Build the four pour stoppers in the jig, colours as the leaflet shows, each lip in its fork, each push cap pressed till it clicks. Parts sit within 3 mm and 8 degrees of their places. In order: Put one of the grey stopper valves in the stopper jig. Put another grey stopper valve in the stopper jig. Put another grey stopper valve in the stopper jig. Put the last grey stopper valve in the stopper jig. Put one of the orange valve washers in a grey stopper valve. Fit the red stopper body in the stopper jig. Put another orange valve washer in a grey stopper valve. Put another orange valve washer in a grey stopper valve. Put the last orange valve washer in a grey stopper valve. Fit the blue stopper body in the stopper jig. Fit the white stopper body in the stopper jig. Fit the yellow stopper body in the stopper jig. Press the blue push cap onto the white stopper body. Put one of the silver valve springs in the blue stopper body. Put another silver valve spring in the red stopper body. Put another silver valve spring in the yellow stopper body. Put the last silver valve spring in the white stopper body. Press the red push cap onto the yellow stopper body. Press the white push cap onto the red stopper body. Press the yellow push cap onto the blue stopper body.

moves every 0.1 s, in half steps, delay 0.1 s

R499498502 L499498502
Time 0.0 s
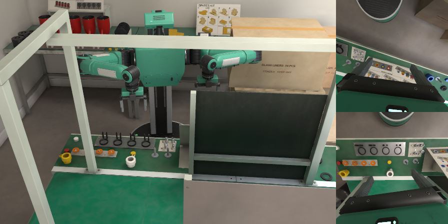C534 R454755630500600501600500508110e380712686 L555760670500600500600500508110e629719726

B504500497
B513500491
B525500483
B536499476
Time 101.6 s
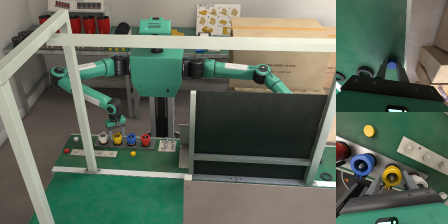C534 R423812645499600500412499452066e343730683 L696822628519598493535500594028e642745711

R498496504 L478424504500502500500
R498486504e505488498 L447428506500508500500
R504474502 L416442506500516500500
R524464501 L393462507500528500500
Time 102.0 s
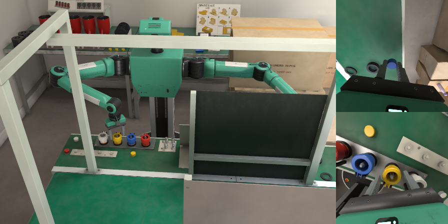C534 R423811646499600500412499452066e343729683 L688808628519598492539500592028e643744718

R551460502501496498500 L375478509499540502500
R585472501501490498500 L371488509499548502500e499508540
R610486501500484500473 L369490508502552501500e499512529
R623494501500480500500 L367490508502554501500
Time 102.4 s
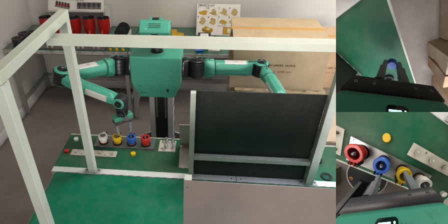C534 R434804646500600500414500449066e350725676 L665803629517598486562500579028e644745730

R625498502500478500500e609492421 L369488508501554503500
R625498502498476499500e616494430 L368488510501554503500
R625498502498474499500e616502439 L367488509499554502500
R625498502501474498500e620506448 L366488511499554502500
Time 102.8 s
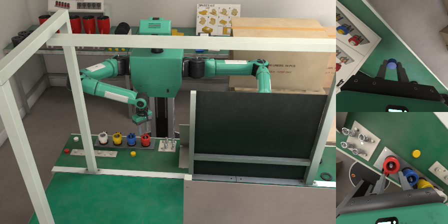C534 R466803645499600500425499433039e374723658 L633801631510598481590500543028e644747733

R623500503501476498500 L366488511502554501500
R616502502499480497500 L367488509502554501500
R607504502499482497500 L367488509502554501500
R585510501498488499500 L368488510501552503500
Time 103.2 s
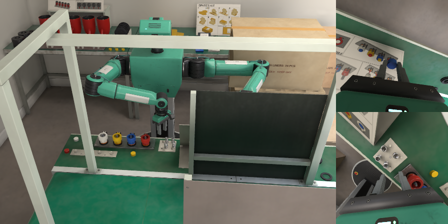C534 R493804646500600500438500421039e400724649 L604798633501598479600499504028e644746729

R562520503498494499500 L369488513499550502500
R536526501 L378488513500540500500
R515524501 L391488511502528501500
R502516501 L410492507502518501500
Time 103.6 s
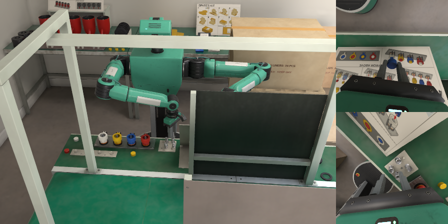C534 R504808646500600500442500419039e415728646 L580796634495598479596499474028e643744717

R499510502e503506499 L431494507499510502500e487486448
R499504502500498500500e503504499 L454494505499504502500
R499502502e504500500 L473494504
Re500502500 L487498504
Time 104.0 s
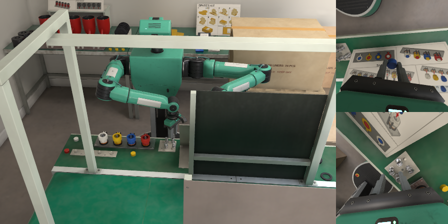C534 R505811646500600500442500418039e416730646 L564795635493598480594500465028e641741705

L495498502
hold
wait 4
L499500502
hold
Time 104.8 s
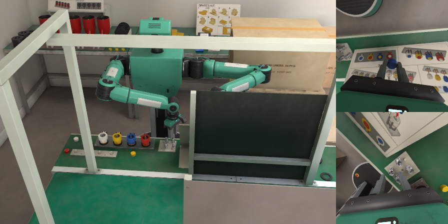C534 R505811646500600500442500418039e416730646 L563795635492598480594500465028e640741704

L499498502
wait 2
R498506504
R499514506
R499522506
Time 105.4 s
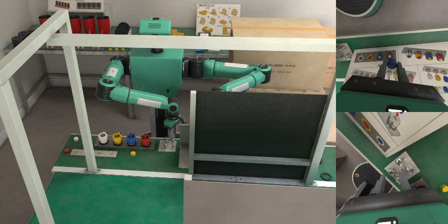C534 R505812646500600500442500418039e416730646 L563795635492598480594500465028e640741704

R500526504
R499520502
R499512502
hold
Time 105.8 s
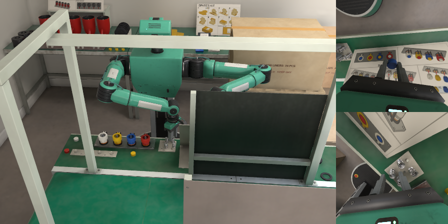C534 R505817646500600500442500418039e417733645 L563795635492598480594500465028e640741704

R499500502
R497498501500500500461
hold
R499498502
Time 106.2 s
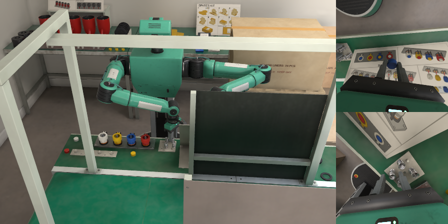C534 R505818646500600500442500418039e417734645 L563795635492598480594500465028e640741704

hold
hold
hold
R499486502
R496468503
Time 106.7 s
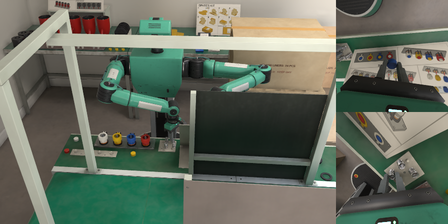C534 R505818646500600500442500418020e417734645 L563795635492598480594500465028e640741704

R486446502498498499500
R472430501500492500500
R451436499500470500500
R433454499500446500500
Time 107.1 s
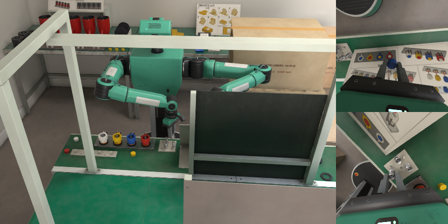C534 R502807646500600500444500417020e412728646 L563795635492598480594500465028e640741704

R424472499502434501500
R427484498502428501500
R428490499501426503500e433498517
R428492499499426502500
